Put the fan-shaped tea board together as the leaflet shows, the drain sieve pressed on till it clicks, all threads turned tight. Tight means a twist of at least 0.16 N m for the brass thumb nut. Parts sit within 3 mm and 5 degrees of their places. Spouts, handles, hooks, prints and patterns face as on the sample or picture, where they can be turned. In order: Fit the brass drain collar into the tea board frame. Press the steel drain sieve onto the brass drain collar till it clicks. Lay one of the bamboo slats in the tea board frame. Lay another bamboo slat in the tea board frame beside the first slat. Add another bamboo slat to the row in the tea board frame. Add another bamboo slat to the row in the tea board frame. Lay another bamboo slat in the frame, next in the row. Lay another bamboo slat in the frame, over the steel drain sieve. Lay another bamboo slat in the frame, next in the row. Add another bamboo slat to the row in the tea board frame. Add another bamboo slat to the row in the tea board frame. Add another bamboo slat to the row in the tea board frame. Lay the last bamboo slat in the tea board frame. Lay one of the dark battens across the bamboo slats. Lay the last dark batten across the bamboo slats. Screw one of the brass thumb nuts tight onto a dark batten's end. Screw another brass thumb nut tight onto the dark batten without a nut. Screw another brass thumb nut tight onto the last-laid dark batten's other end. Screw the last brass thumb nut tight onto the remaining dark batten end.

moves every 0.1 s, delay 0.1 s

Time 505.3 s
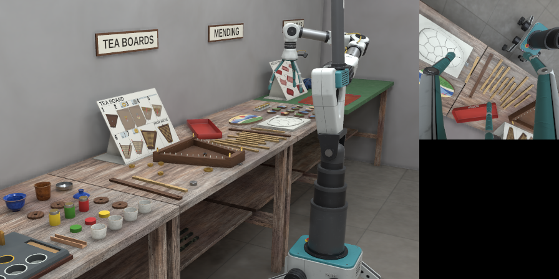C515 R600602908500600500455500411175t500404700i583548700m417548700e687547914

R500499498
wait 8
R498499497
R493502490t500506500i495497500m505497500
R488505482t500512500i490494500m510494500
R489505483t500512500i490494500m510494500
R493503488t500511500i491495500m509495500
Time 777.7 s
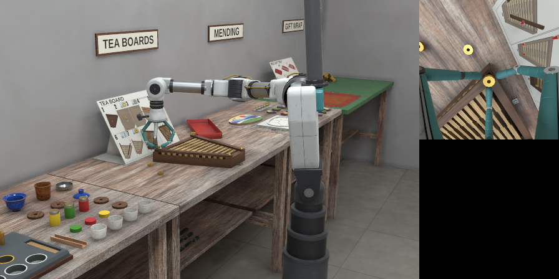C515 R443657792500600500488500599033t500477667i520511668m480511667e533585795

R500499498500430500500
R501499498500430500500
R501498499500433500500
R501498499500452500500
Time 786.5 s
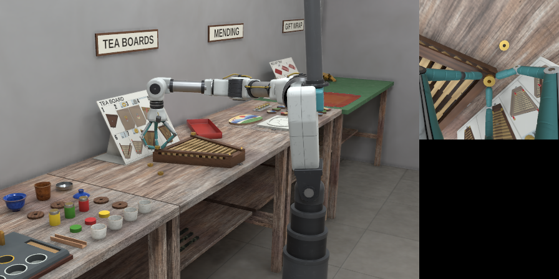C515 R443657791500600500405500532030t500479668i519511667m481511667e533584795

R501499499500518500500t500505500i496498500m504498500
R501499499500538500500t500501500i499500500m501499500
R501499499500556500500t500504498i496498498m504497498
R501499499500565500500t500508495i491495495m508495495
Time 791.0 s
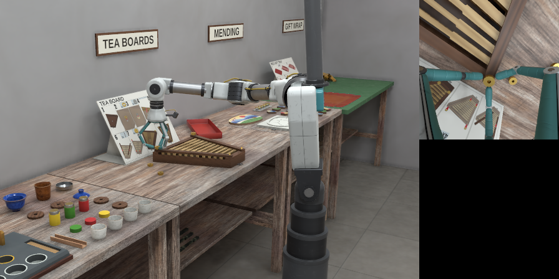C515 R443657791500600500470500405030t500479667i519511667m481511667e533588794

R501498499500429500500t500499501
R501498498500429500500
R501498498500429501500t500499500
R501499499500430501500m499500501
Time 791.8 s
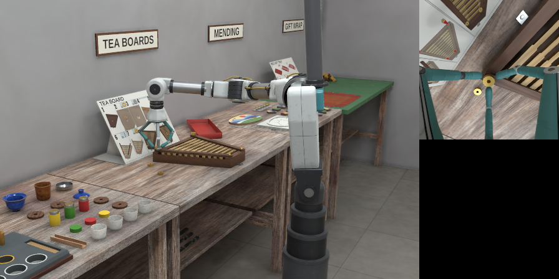C515 R443657791500600500597500476033t500477667i520511668m480511668e533587795

R501498499500429500500
R501499499500429500500
R501498499500429501500
R501499499500430501500
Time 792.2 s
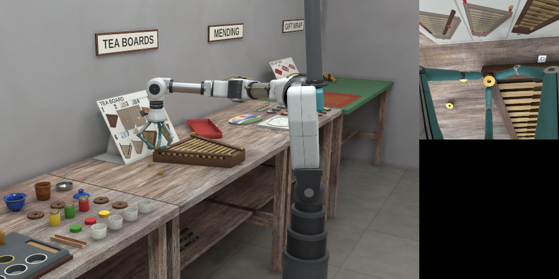C515 R443657791500600500584500554033t500477667i520511668m480511668e533586795

R501498499500430501500
R501498498500430500500
R501498498500430500500
R501498498500430500500
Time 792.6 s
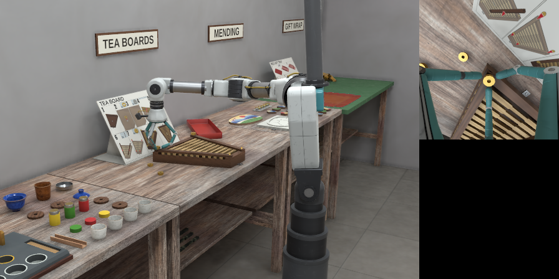C515 R443657792500600500519500598033t500477667i520511668m480511668e533585795

R501498499500429500500
R501498499500429500500
R501499499500429500500
R501499499500434500500
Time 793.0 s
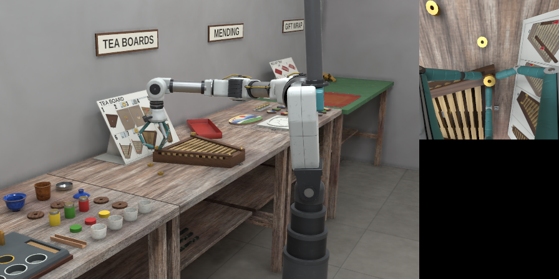C515 R443657791500600500441500581033t500477667i520511668m480511668e533584795

R501499499500453500500
R501498499500474500500
hold
hold
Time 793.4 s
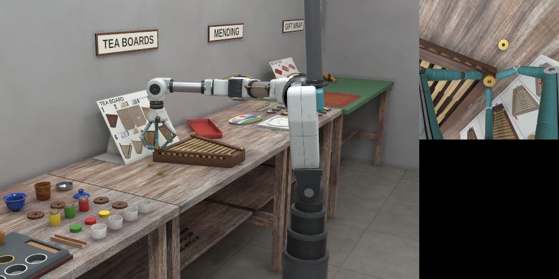C515 R443657791500600500406500533033t500477667i520511668m480511668e533584795

hold
hold
R501499499500504500500t500505500i496497500m505498500
R501499499500510500500
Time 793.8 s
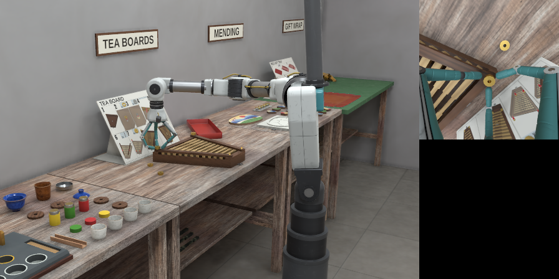C515 R443657791500600500405500532031t500478667i519511668m481511668e533584795

R501499499500528500500t500505500i495498500m505498500
R500498498501547500500t500501499i499500499m501499499
R501498498501562500500t500503498i496498497m504497497
R501499499500568500500t500506497i492496496m507496496
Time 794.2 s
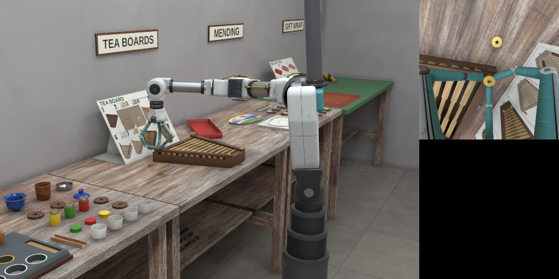C515 R443657791500600500422500562023t500482667i516509667m485509667e533584795

R501499499500570500500t500509496i489494495m510494495
R501498499500570500500i489494494m511494494
R501498499500570500500t500508496i488494494m511493494
R501498499500570500500
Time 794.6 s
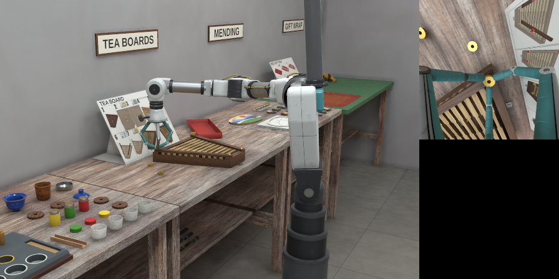C515 R443657791500600500491500600019t500484666i514507666m486508666e533585795

R501498499500570500500
R501498499501570500500m511494494
R501498498501570500500
R502498498501570500500
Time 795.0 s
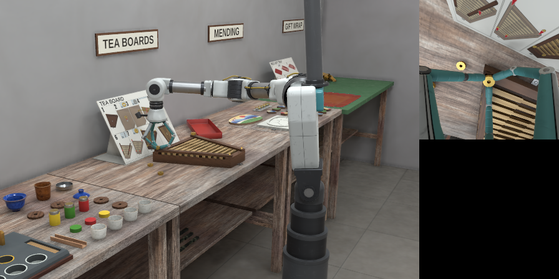C515 R443657792500600500566500575019t500484666i514507666m486508667e533586795

R501498498500571500500
R501498498500571500500
R501498498500570500500
R501498498500570500500
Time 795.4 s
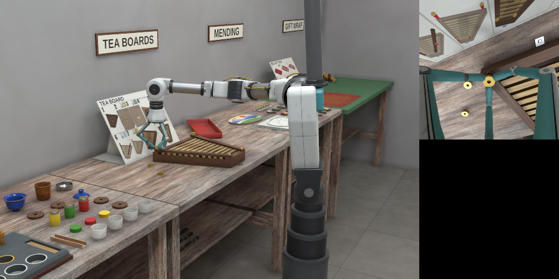C515 R443657792500600500600500504019t500484666i514507666m486508667e533587794

R501498498501570500500
R501498498501570500500
R501498498501570500500
R501498498500570500500
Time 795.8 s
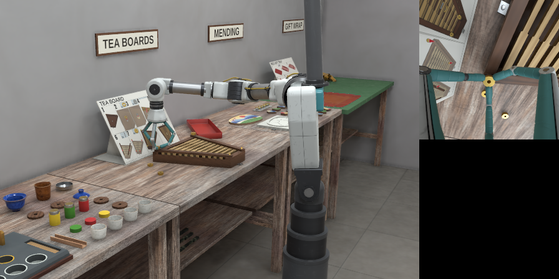C515 R443657792500600500572500430019t500484666i514507666m486508667e533588794

R501498498500570500500
R501498499500570500500
R500498499501571500500i489496494m511495494
R500498499501571500500
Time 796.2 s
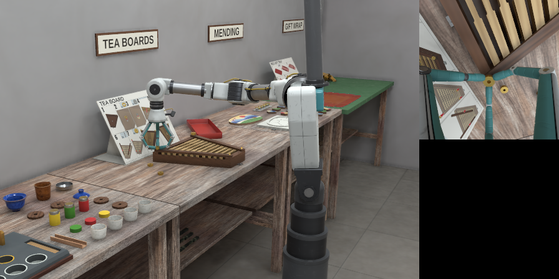C515 R443657791500600499499499400019t500484666i514507666m486508667e533589794

R500498499501570500500e498501498
R501498499500570500500
R501498499500570500500
R501498499500567500500
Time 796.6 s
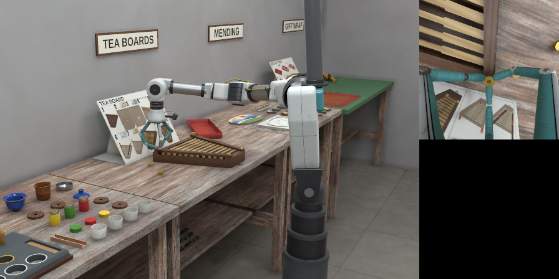C515 R443657791500600500427500432019t500485666i514508666m486508667e533589794

R501498499500548500500
R501498499500526500500
hold
hold
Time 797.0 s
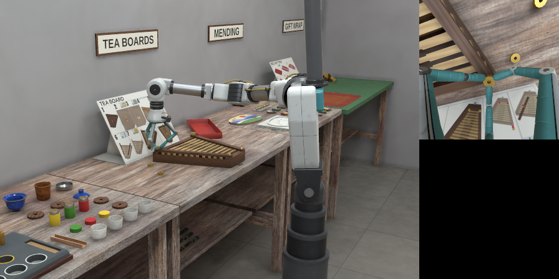C515 R443657791500600500403500477019t500485666i514508666m486508667e533590794

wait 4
R501499500
hold
hold
R500499500500498500500t500503498i494498497m506497497
R500499500500493500500t500499500i499500500m500500501
R500499499500474500500i501500500m499500500
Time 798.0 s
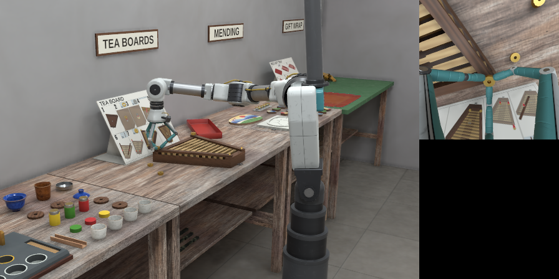C515 R443657791500600500403500477019t500485666i514508666m486508667e533590794

R501499499500454500500t500499500i501501500m498501500
R501499499500438500500t500498500i502501500m498501500
R501499499500432500500t500497500i502502500m498502500
R501499499500430500500t500495500i504502500m496502500
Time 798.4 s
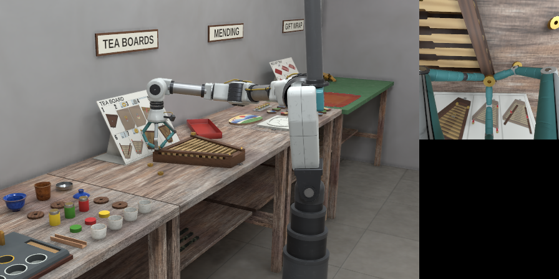C515 R443657792500600500421500439023t500482666i516509667m484509667e533590794

R501498498500430500500t500496501
R501498499500430500500
R501498499501430500500i501501501
R501499499501429500500
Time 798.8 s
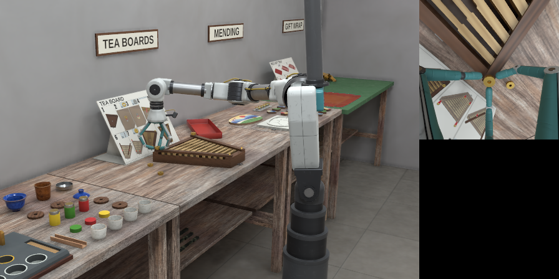C515 R443657792500600499489499401032t500477667i520511667m481511667e533589794

R501498498500429501500
R501498498500430500500
R501498498500430500500
R500499499500430500500
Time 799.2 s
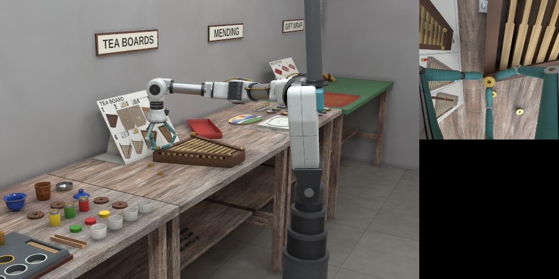C515 R443657792500600500565500424033t500477667i520512668m480511667e533588794

R500499499500429500500
R501498499500429500500
R501498499500430501500
R501498499500430501500
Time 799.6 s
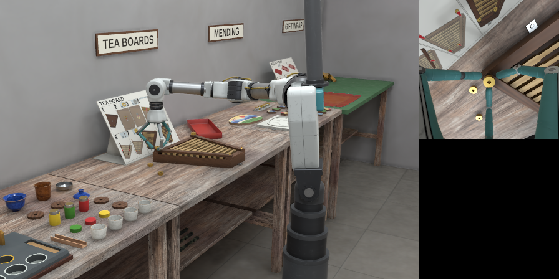C515 R443658792500600500600500496033t500477667i520512668m480511667e533587794

R501498499500430500500
R501498498500429500500
R501499498500429500500
R501499499500430500500
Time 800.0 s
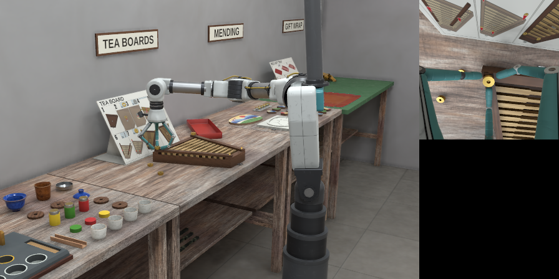C515 R443657792500600500572500569033t500477667i520512668m480511667e533586795

R501498499500430500500
R501498499500430500500
R501498498500430500500
R501498499500430500500
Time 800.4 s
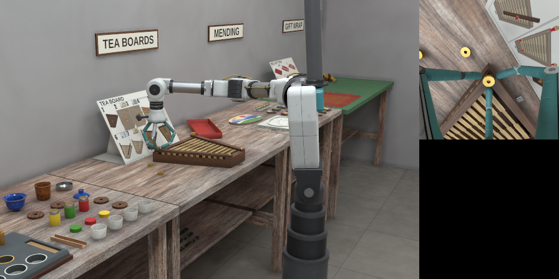C515 R443657792500600500499500600033t500477667i520512668m480511667e533585795

R501498499500429500500
R501498499500429500500
R501499499500433500500
R501499499500452500500
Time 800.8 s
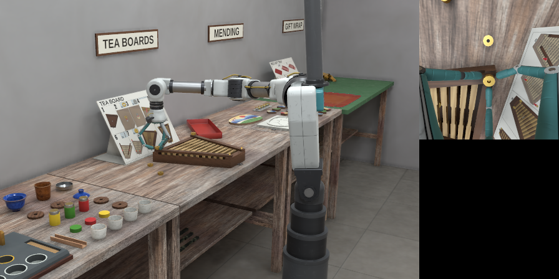C515 R443657792500600500426500568033t500477667i520512668m480511667e533585795

hold
hold
hold
hold
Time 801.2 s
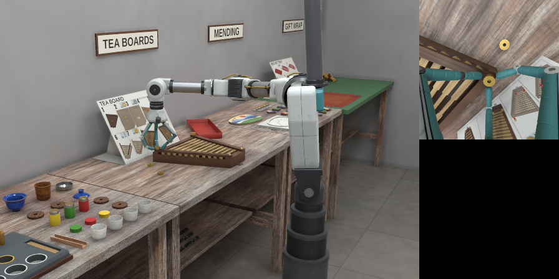C515 R443658792500600500405500532033t500477667i520512668m480511667e533584795

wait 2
R501498498500503500500t500502501i497499500m502499501
R501498498500510500500t500505501i495498500m504498501
R501498498500528500500t500505500i495497500m504498500
R501499498500547500500t500505500i496497500m505497500
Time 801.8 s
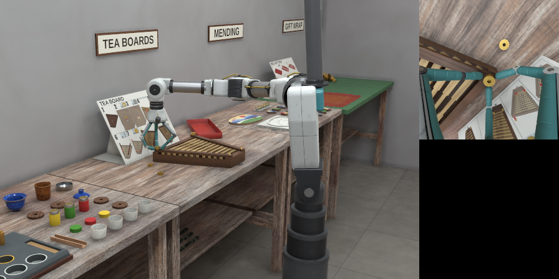C515 R443657792500600500406500535028t500479668i518511668m482510668e533584795

R501499498500561500500t500503499i498498499m503498499
R501499499500568500500t500505496i494497496m506496496
R501498499500570500500t500508494i490495493m510494493
R500498498500570500500t500508495i489494494m510494494
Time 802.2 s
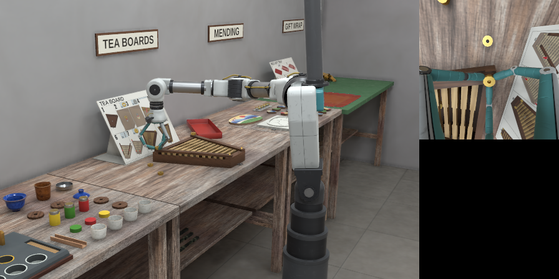C515 R443658792500600500444500583020t500484667i515508667m486509667e533585795

R500497498500570500500t500508496m510493495
R501497498501570500500
R501497498501570500500t500509496
R501497498501570500500t500505498i494497497m506495497
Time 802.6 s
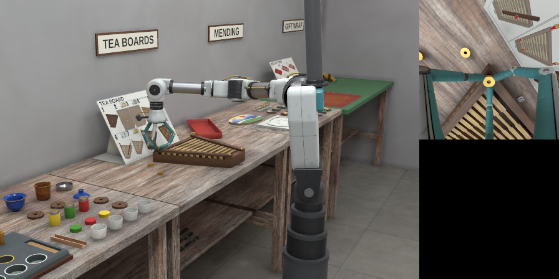C515 R443658792500600500521500598018t500484666i514508666m487509666e533586795

R500497499500570500500
R500497499500570500500i492498496
R500498500500571500500t500506497i490498496m506493496
R501498500500569500500t500507496i489498495m506492495
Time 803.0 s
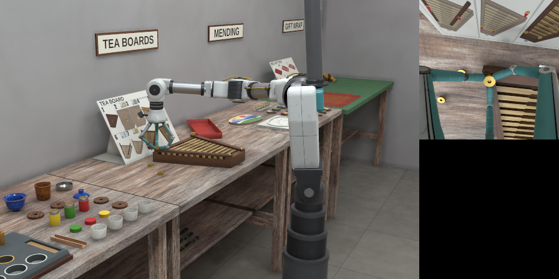C515 R443658791500600500585500553019t500484666i516506667m488510667e533587794

R501498499500556500500i489500495m506490494
R501498498501541500500t500505497i490504496m504489495
R501497498501530500500t500504498i490506497m502488496
R501498498500492500500
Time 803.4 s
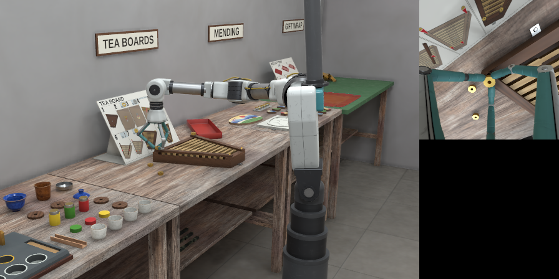C515 R443658792500600500599500488018t500485666i515502666m490512666e533587794

Ri490507497m501487496
hold
R501498498
hold
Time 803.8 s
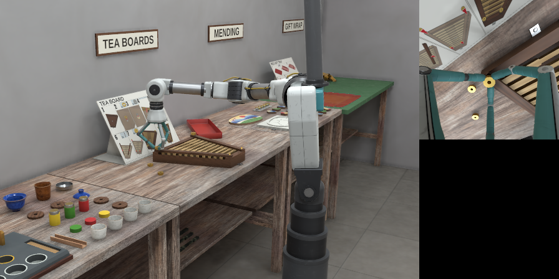C515 R443658792500600499600500494018t500485666i514504666m488511666e533587794

R501498498500502500500t500507497i487504495m506485494
R502498498500505500500t500508496i486504494m507484493
R502498497500510500500
R503497497501516500500t500507496i486505495m506484493
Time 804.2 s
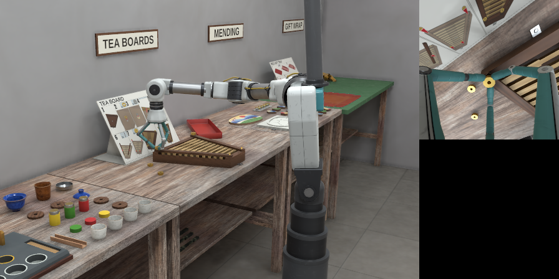C515 R443658792500600499600500492017t500485666i514504666m487510666e533587794

R503497496501521500500
R503497496501524500500i487506495
R503497495500523500500
R502497495500519500500
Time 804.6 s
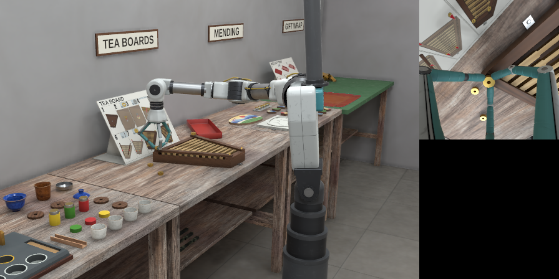C515 R443658792500600499597500474018t500485666i514503666m488510666e533587795

R501498498500498500500
hold
hold
hold
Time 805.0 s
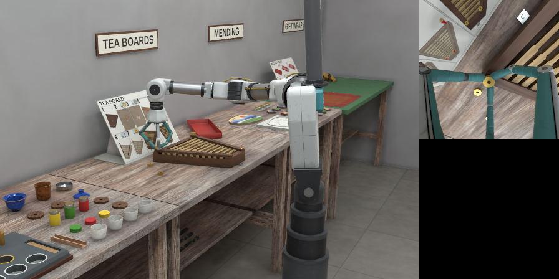C515 R443658792500600499595499468018t500485666i514503666m488510666e533588794

hold
R502498498501506500500t500508496i485506495m506484493
R502498498501512500500
R502498498501518500500
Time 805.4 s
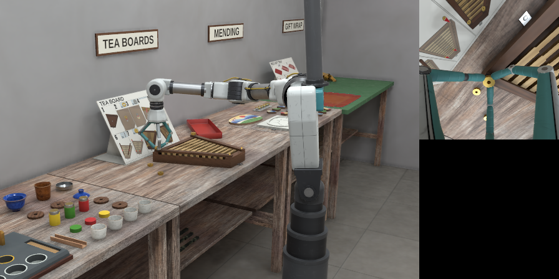C515 R443658792500600499595500469018t500485666i514503666m488510666e533588794

R501498498500522500500
R501498498500525500500
R501498498500524500500
R501498499501518500500
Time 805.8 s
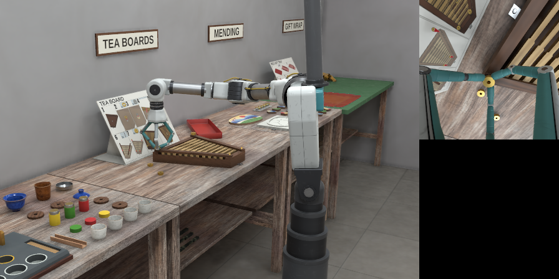C515 R443658791500600499586499449018t500484666i513507666m489510666e533588794

hold
Rt500511495i487500494m504482493
hold
hold
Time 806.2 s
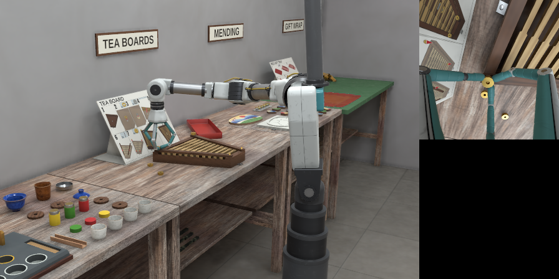C515 R444658792500600500578500437017t500483666i510507666m489511666e534588795

R499497498500493500500t500508496i493500496m507492495
R499497498500486500500t500503499i497500499m501495499
R499497498500487500500t500499500i500501500m499500500
Rt500498500i501500500
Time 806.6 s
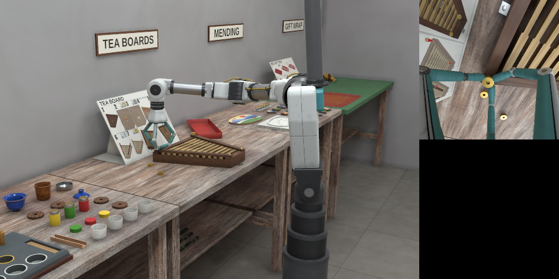C515 R444658792500600500581500442018t500483666i511508666m490513666e533588795

Rt500498500i501501500m498499500
Rt500498500i501501500m498500500
Rt500495500i505504500m493501500
Rt500494500i510506500m489502500
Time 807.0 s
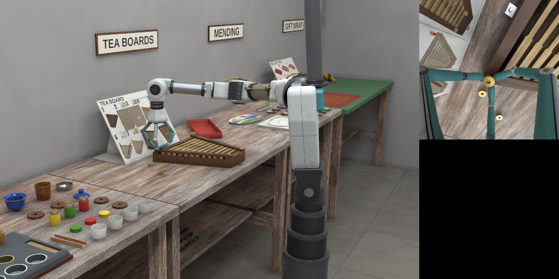C515 R443657792500600499585500447023t500480667i514508667m487513667e533588794

Rm492501500
Rt500498501i504502501m496500501
R501498499500496500500t500501500i497497500m502497500
R501498499500488500500t500507498i491494497m508494497
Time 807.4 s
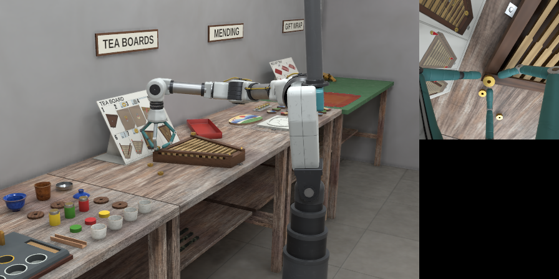C515 R443657792500600500585500447040t500474667i523514667m478514667e533588794

R501498499500486500500t500501500i500499500m500499500
R501498499500489500500t500505498i495497498m505497498
Rt500498502i503502502m498501502
hold
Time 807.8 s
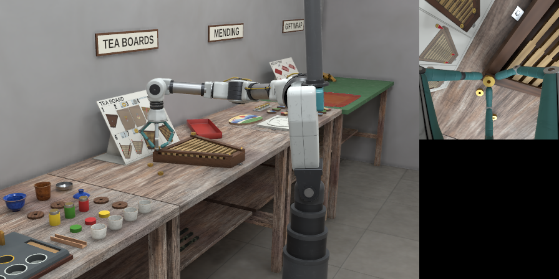C515 R443657792500600499591500459027t500480666i517510666m483510666e533588794

hold
Rt500499500
Rt500503500i497498500m502499500
R501499499500501500500t500505500i496497500m504498500
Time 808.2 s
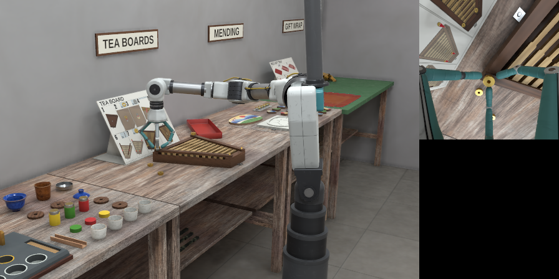C515 R443657792500600499592500460033t500477668i520512668m481511667e533588794

R501499499500502500500t500505500i496497500m504498500
R501499499500504500500t500505500i496498500m504498500
R501498499500506500500t500505500i495498500m500499500
R501498499500511500500t500504497i495497497m505497497
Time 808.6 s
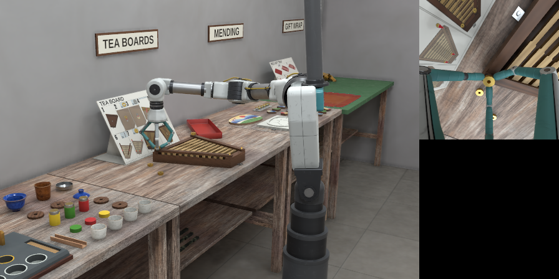C515 R443657792500600499591500457022t500483668i515508668m484509668e533588794

R501499499500517500500t500507494i492495494m510494494
R501499498501521500500t500510493i489494492m513492492
R502498498501524500500
R502497498500524500500t500511494i486494493m512491493
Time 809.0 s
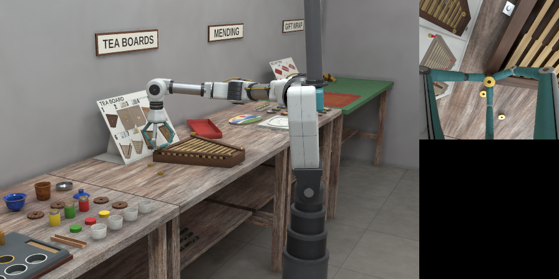C515 R443658792500600500581500441019t500484666i514506666m487510666e533588794

R502497497500524500500t500513492i484494491m514489491
R501497496500524500500t500514492i482495490m515487490
R501497496500524501500t500515491i482496489m515486489
R501497496500524501500t500514492i481497490m513485490
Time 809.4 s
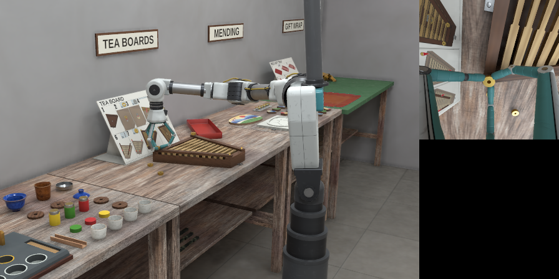C515 R443658791501600499561499421017t500485666i515503666m489511666e533588794

R501497497500523501500i481498490
R501496496501517500500t500513493i481500491m511484491
hold
Rt500512494i482503492m508483492
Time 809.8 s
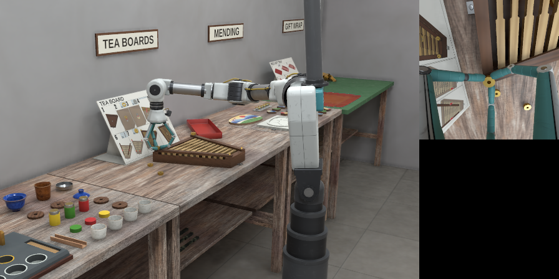C515 R443658791500600499541499409017t500485665i514501665m490512666e533589794

hold
Rt500511494i482505492m507482492
hold
R501496497500496501500t500506497i492500496m505493496
R501496498500489501500t500501500i500499500m501500500
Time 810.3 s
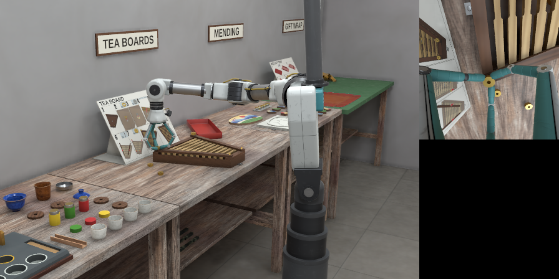C515 R443658791500600499540499408017t500485665i515501665m490511666e533589794

R501496499500486500500t500499500i501500500m499500500
Rt500499500i501501500m498500500
Rt500498499i501502499m498500499
Rt500498499i501502499m498501499
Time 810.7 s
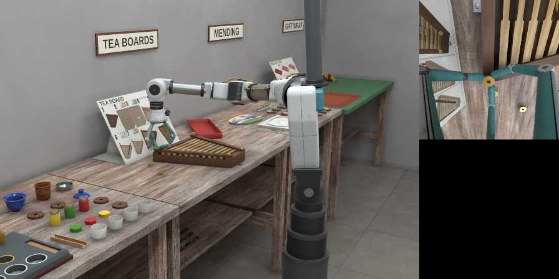C515 R443657791500600499551499414022t500482666i517501666m489513666e533588794

Rt500491500i507508500m491503500
Rt500492501i506509501m491501501
Rt500496502i504507502m493500502
R501498499i501504501m497499501
